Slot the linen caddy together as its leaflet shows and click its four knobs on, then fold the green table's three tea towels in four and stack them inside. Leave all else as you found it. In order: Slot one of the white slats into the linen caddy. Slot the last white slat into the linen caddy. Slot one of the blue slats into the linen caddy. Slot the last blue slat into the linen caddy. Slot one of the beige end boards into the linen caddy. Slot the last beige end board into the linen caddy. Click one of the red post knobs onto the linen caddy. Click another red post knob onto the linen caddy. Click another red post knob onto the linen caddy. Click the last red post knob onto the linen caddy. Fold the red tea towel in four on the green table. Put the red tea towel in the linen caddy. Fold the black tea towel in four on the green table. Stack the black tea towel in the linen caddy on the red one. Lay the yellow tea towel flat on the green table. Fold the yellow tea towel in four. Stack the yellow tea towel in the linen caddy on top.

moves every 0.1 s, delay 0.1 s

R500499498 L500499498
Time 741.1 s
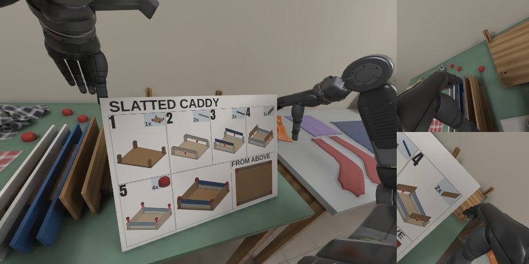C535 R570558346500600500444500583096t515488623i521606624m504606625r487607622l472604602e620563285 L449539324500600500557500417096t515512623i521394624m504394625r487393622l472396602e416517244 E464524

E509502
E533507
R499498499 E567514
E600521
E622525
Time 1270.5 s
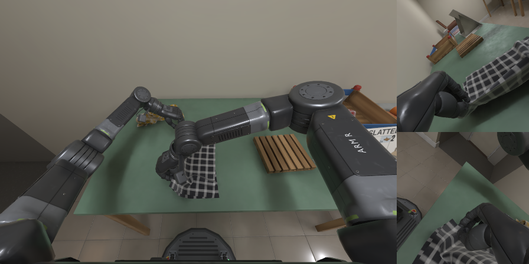C549 R474631306522598499402522502000t517546621i521559626m504556625r488552622l472553609e562555312 L473631369519598501402519498000t512460624i522452625m503451626r487453622l472451610e413591300 E500548

R486511499500500499500 L487512499500500499500
R487511499500500498500 L487511499500500498500
R487512499 L487510499
R487512499501500498500 L487511499500500499500
R487511499 L487511498500500499500
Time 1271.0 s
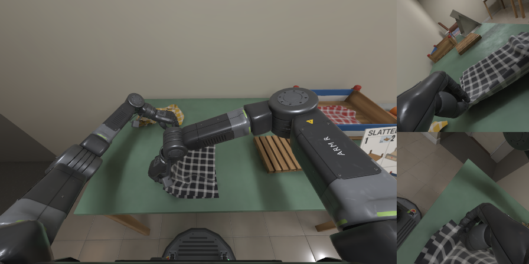C549 R468637307525597499403525502000t517546621i521559626m504556625r488552622l472553609e552559313 L467637369523597500403523497000t512460625i522452625m503451626r487453622l472451610e412593298 E500548

R487511499500500499500e485512498 L487511498501500498500
R487511499500500498500e486521496 L486511499
R487511499e487525495 L487511499500500499500
R487511499500500499500e487524494 L488510499500500498500
R488511499500501498500e488524493 L489511499
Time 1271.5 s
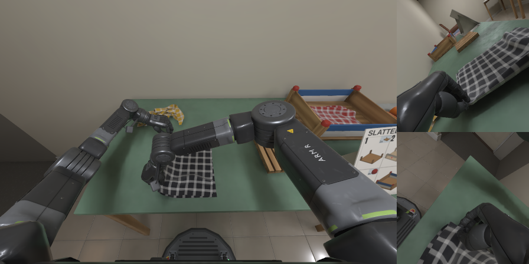C549 R460644307528596500404528502000t517546621i521559626m504556625r488552622l472553609e544568311 L459644369526597501403526498000t512460625i521452625m503451626r487453622l472451610e411594297 E500548

R489508499e488524492 L489509499500500499500
R492507498501500499500e491519493 L492506499
R495505498e493512495 L495504499
R498502499e496505498
Re498502499
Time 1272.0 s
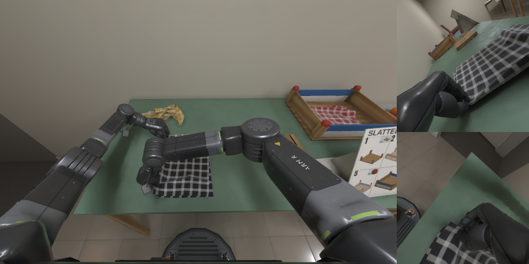C549 R455649307531595500405531503000t517546621i521559626m504556625r488552622l472553609e539578308 L453649369528596501404528497000t512460625i521452625m503451626r487453622l472451610e413594297 E500548

hold
hold
L501499499500500499500
hold
hold
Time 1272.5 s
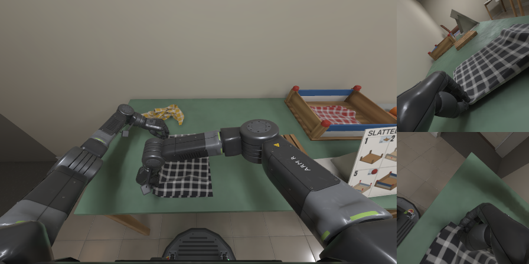C549 R454649307531595500405531503000t517546621i521559626m504556625r488552622l472553609e539579308 L453650369528596501404528497000t512460625i521452625m503451626r487453622l472451610e413594297 E500548

R502499499
hold
hold
hold
R500498499t500504498i500492497m500497498r500501500l500502500 L500498498t505485494i499507497m501505497r500498500l500499500
R500497499t499495501i500498499m500503500r499507500l499507500e499506498 L499498499t504496498i499497500m501496499r500492500l498493500
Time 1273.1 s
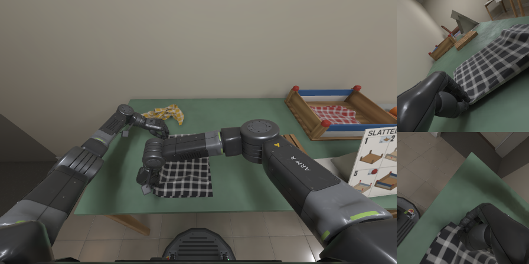C549 R454649307531595500405531503000t517546621i521559626m504556625r488552622l472553609e539579308 L453650369528596501404528497000t512460625i521452625m503451626r487453622l472451610e413594297 E500548

R500496500t498485502i500505499m500509500r500514500l500511500e500509497 L499498499t503508500i499491500m500487500r500484500l499485500
R500497500t498483503i500508500m500511501r500511500l501512500e500509497 L500497499t503512500i500482501m501488500r500483500l500482500
R500497500t499486502r500509500e499507498 Lt503514501i500483500m501487499l501488500
R500497499l500506500e499508497 L500497499500500501500t501508500i500489500m501492499r500494500l501494499
Rl500503500e499504498 Lt500503500i500497500
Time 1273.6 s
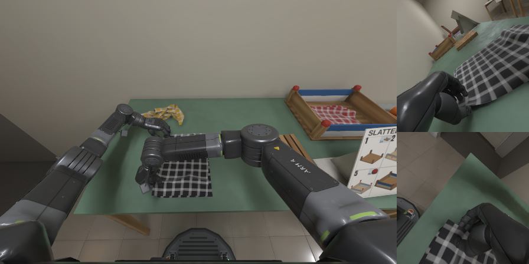C549 R454648307531595500405531503022t515529624i521566625m504566626r487565622l473567609e539582307 L453649369528596500404528497022t515472625i521434625m504436625r487435622l472433610e412594297 E500548

Lm500499500
Lt500499500
Lt500499500
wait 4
L502498498
hold
hold
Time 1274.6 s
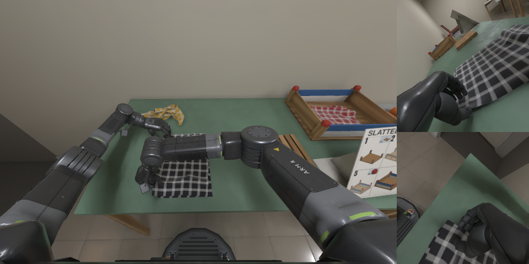C549 R454648307531595500405531503025t515527624i521566625m504567626r487567622l473569609e539583306 L453649369528596500404528497024t515473624i521433625m504434625r487433622l472432609e412594297 E500548

hold
R499493499500500501500e500505498 L499494499t500501500m500499500r500499500l501499500
R497486499500501502500t500498500i500502500m500502500r500502500l500502500e500508497 L496488499500500501500t500502500i500499500m500498500r500498500l501498500
R497478499500501503500 L493481499501499502500
R498472499500503504500t500498500i500502500r500502500l500502500 L491478498500498503500t500502500i500498500m500498500r500498500l500498500
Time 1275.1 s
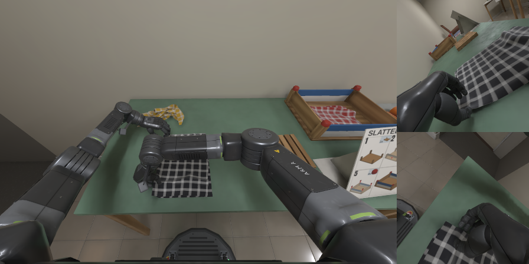C549 R453644307529596499404529504026t515526624i521567625m504568626r487568622l473570609e539585306 L451646369527596500404527497026t515474624i521433625m504433625r487432622l473430609e411594297 E500548

R506468501501507505500m500501500l500502500 L489477497499494503500
R516468502501511506500t500498500i500502500m500502499r500502500l500502500 L489477496499491504500t500502500i500498500m500498500r500498500l500498500
R525472504501513506500 L489480492499489504500t500501500
R531476504501512505500t500498500l500501500 L490481490499487504500t500501500i500498500l500498500e471497480
R534479505501511504500m500501500l500501500 L490483488499486503500t500501500
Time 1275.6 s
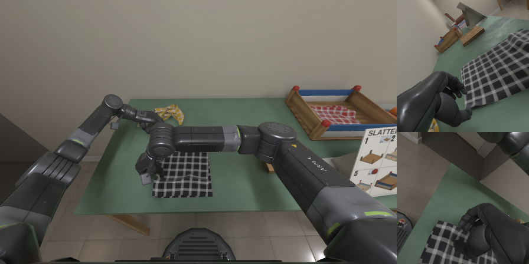C549 R457630308520598497404520518031t515524624i522570625m504570625r487570622l473572609e550581308 L446636368521598502403521486031t515476624i521431625m504430625r487430622l473428609e400593291 E500548

R535482506501511503500i499501500r500501500l500501500 L490485486499487503500t500502500m500499500r501499500
R536485507501511503500t500499500l500501500 L491487485499487503500
R537489507501511504500t500498500i500502500m500502500r500502500l500502500 L493489485499487504500i500499500m500498500r500498500l500499500
R538493508501513504500 L495492485499487504500
R539496509501514503500i500502500r500502500l500502500 L496494485499487504500t500501500i500498500l500498500
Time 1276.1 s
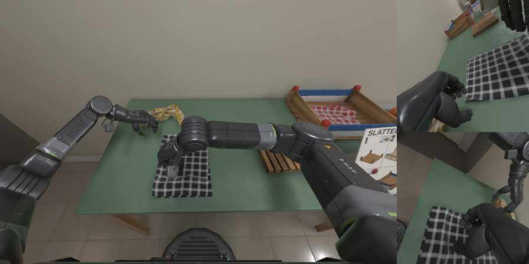C549 R477621312511599496409511540034t515522624i521572625m504572625r487572622l472574609e571580307 L440628361512599505410513459034t515478624i521429625m504429625r488428622l473427609e386591280 E500548

R538498510501514502500 L497496487499487502500m500499500
R538500512502515502500t501498500i500501500m500501500l500501500e535498486 L498498488498486501500t500502500m500499500r500499500l500498500
R538501513502515502500 L498499488498486501500m500499500
R537501513502515502500i500501500m500502500r500501500l500501500 L498499488499487501500t500502500i500499500m500498500r500498500
R537501514502515502500t500499500 L499499488499487501500m500499500l500499500
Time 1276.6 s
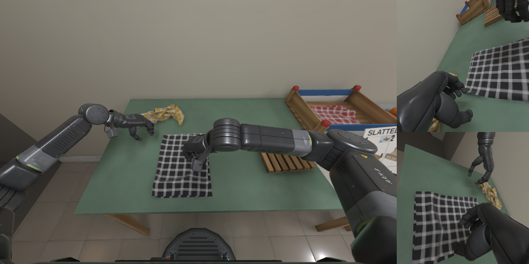C549 R497621319505600497423506563038t515520624i521573625m504573625r487574622l472576609e590580299 L437628355507600505422509438037t514479624i521427625m504427625r487427622l473424609e378588272 E500548

R537502514502515501500t500499500i500502500r500502500l500502500 L499499487498486501500t501502500i500498500m500499500l500498500
R536503515501514501500i500501500 L499499487498486502500m500499500
R535504515501514502500t500498500i500501500m500501500 L499499488498486502500r500499500
R535505517502514502500 L499498488499486501500t500501500m500499500
R534506516502513501500i500501500m500501500r500501500l500501500 L500498488499487501500t500501500i500499500m500499500r500498500l500499500
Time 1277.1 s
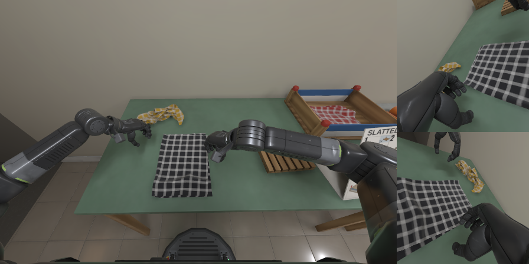C549 R513623326502600499440502580041t515519624i521575626m504575625r487576622l472578609e605580289 L436628349504600504438505422041t515481624i521425626m504425625r487425622l472423609e374587266 E500548

R532507515502512501500 L500499489499488501500m500499500
R528507513502511501500e514497486 L500499490498489501500t500501500m500499500
R521505510501508501500 L501499492499491501500
R515504508501506501500 L501499494499494501500
R508502504 L500499497500497501500
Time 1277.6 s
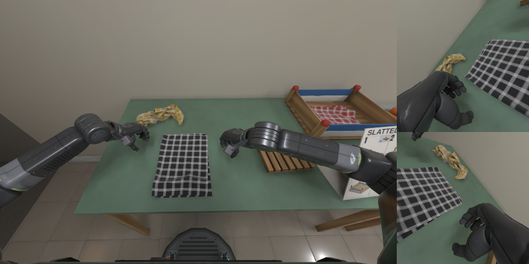C549 R529627334499600502459498591043t515518624i521576626m504576625r487576622l472578609e613580281 L436627344502600502457503410043t515482624i521424626m504424625r487423622l472422609e372586263 E500548

L500499498
L500499499500500500500
hold
hold
hold
R496500500m500501500 L505500498
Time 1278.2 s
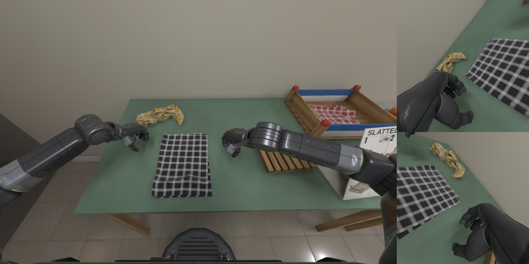C549 R530627335499600502460498592043t515518624i521576626m504576625r487576622l472578609e614580279 L435627343501600502458502409043t515482624i521424626m504424625r487423622l472422609e372586262 E500548

R490500500 L510501497
R483502501500501500500 L515503496500499500500
R479503502t500499500i500501500l500501500 L518505495t500501500i500499500m500499500l500499500
R475505502 L521508494e509509508
R473507503500501500500 L523510493500499500500
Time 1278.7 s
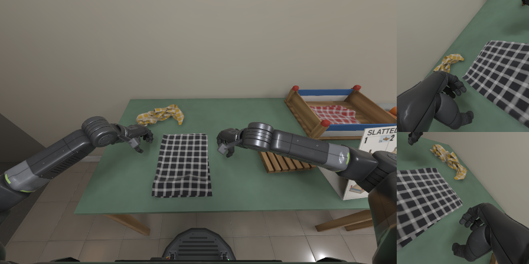C549 R525628336499600502461498592043t515518624i521576626m504577625r487576622l472578609e608582284 L440629342501600502459502409043t515482624i521424626m504424625r487423622l472422609e374589264 E500548

R473511502 L523511494
R474513502500501500500r500501500 L522514494500499500500r500499500l500499500
R476516502 L520516494
R478518501501501500500e478511509 L518519494500499500500
R482521500501501500500 L514520496
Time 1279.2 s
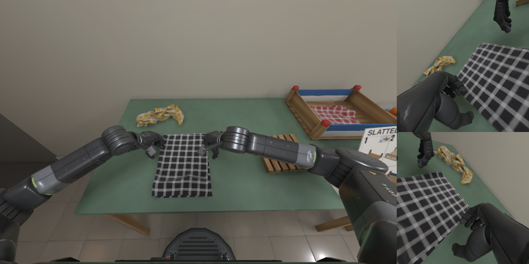C549 R510635338499600501462499593045t515517624i521577626m504577625r487577622l472579609e596589291 L452636339501600502461502408045t515483624i521424626m504423625r487423622l472420609e380596267 E500548

R486524500500501500500 L511523496
R491525499500501500500 L508522497
R494523499 L505520498
R497518499 L504515498
R500512499 L502511498
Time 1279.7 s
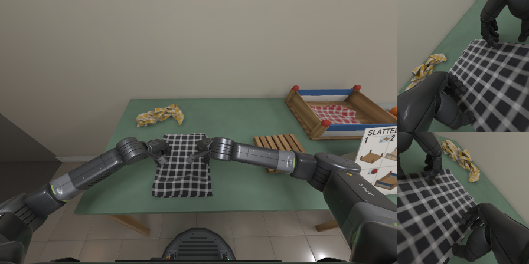C549 R503646338500600501464499593045t515517624i521577626m504577625r487577622l472579609e589596292 L457647338501600502461502408045t515483624i521424626m504423625r487422622l472420609e385603266 E500548

R501506499 L501505499
hold
R500499499
L500499499
hold
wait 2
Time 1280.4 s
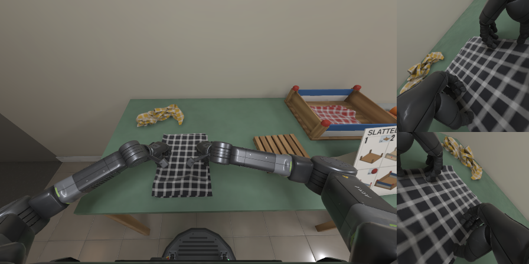C549 R503651338499600502464498593045t515517624i521577626m504577625r487577622l472579609e588598291 L458651338501600502461502408045t515483624i521424626m504423625r487422622l472420609e385604266 E500548

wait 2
R501500499 L500500500
R501502499 L500502500
R501503499 L501503499
R500504499 L501503499
R500504499 L501503499
R501504499 L501503499
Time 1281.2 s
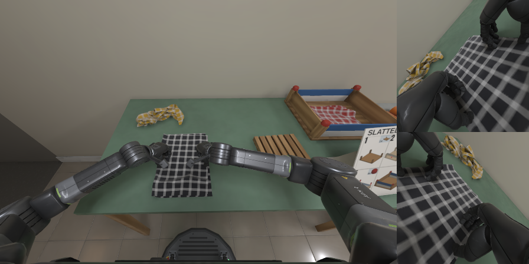C549 R503652338499600502464498593045t515517624i521577626m504577625r487577622l472579609e588598290 L458653338501600502461502408045t515483624i521424626m504423625r487422622l472420609e386605265 E500548

R501505499 L500504499
L500504499
Lt500501500
R501504500t501499501
hold
Lt501501501i499499500
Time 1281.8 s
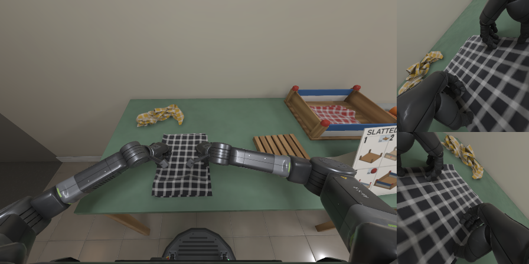C549 R502653339499600502464498593045t514517624i521577626m504577625r487577622l472579609e587598291 L458653339501600502461502408045t515483624i521423626m504423625r487422622l472420609e386605266 E500548

hold
Rt502500501
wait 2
R501504499500500500500
Rt502499500 L500504499499499500500
R501504499500500500500
L500504499500500500500t501502500
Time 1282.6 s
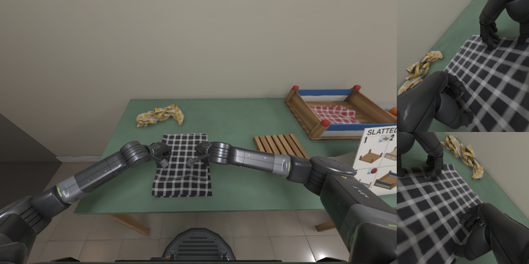C549 R502652339500600501464499593045t515517625i521577626m504577625r487577622l472579609e587598291 L458653338501600501462501408045t514483624i521423626m504423625r487422622l472420609e386605266 E500548

R501504499t502499500 Li501500500
hold
L500503499
Rt502499500 Lt502502501
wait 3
R501504499500500500500t502500500
L500504499499500501500t502502500
R501504499499500500500
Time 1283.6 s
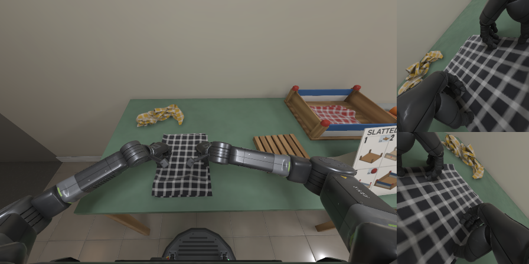C549 R502653339500600501463499593045t515516624i521577626m504577625r487577622l472579609e587598291 L458653339501600501462501408046t515483625i521423625m504423625r487422622l472420609e386605266 E500548

hold
L500504498
Ri500501500m500501501 Li499500500
L500504498499500500500
Lm500499500
hold
Lt501501500
Rt502500501 Lm500499501
Rt501505500i500495500m500495500r500494500l500495500 Lt500495500i500505500m500504501r500506500l500506500
R501505499t500505500
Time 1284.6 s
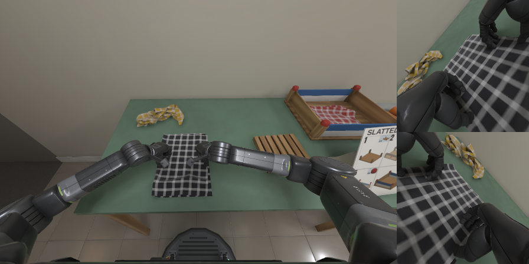C549 R502653339500600500463500593046t515516624i521577625m504577625r487577622l472579609e587598291 L458653338500600500461500408046t515484624i521423625m504423625r487422622l472420609e386605267 E500548

R501505499i500495500m500495500r500494500l500495500 Lm500505500r500506500l500506500
Rt500505500i500495500m500495500r500494500l500495500 Lt500495500i500505500m500505500r500506500l500506500
R502504499i500495500m500495500r500494500l500495500 L500505499t500495500i500505500m500505500r500506500l500506500
Rt501505500i500494500m500495500r500494500l500495500 Lt500495500i500505500m500505500r500506500l500505500
Rt501506500i500494500m500495500r500494500l500495500 Lt501494500i500506500m500505500r500506500l500505500
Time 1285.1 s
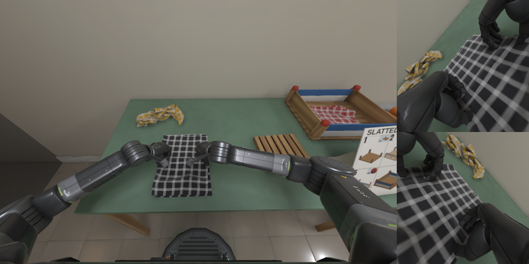C549 R502653339499600500463500593038t514518624i521571626m504571625r487569622l472572609e587598291 L458653338500600500461500408038t515480625i521428626m504428625r487431622l472429609e386605267 E500548

R502505500i500494500m500495500r500494500l501495500 L499504499t501494500i500506500m500505500r500506500l500505500
Rt501506500i500493500m500495500r500494499l501494500 Lt501493500i500506500m500505500r500506500l500505500
Rt501507500i500493500m500495500r500494499l500494500 Lt500493500i500507500m500505500r500506500l500505500
R502505500t501507500i500492499m500495500r500494500l500495500 Lt500493499i500508499m500506499r500506500l500505500
Rt501508500i499491499m500495500l500495500 L498505499t500493499i500506499m500506499r500506500l501505500
